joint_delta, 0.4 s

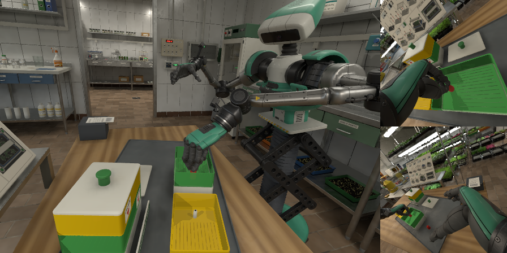R joints 42 47 -19 122 -105 56 -117, 501 -71 277, -3 88 -48, 100 6 4, 96, tips 15 -12 123, 21 106 124, 4 106 125, -13 107 122, -28 104 102. L joints 113 79 -115 111 51 -52 61, 549 371 88, 9 3 -100, -97 -22 -9, 0, tips 14 -41 124, 23 -50 125, 6 -49 124, -10 -40 65, -21 -39 59. Torso joints 215. Camera 671 856 388, -20 -92 -34, -98 19 6

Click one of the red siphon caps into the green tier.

R507495495494497503501500 L485493492489489515511500t502494498i499503499m500502500r500499496l500499496 T499
